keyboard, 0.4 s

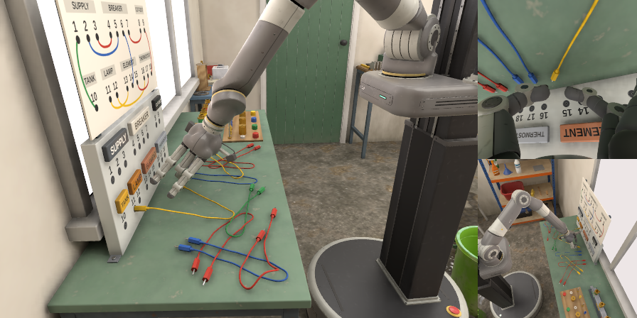R -175 423 843, -51 85 15, -39 -7 -92, 22, tips 0 -24 158, 30 125 157, 0 21 160, -30 122 159. Camera 479, -2 41 91, 100 4 0

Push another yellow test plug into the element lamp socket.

> a5 f9 w2 q1 x1
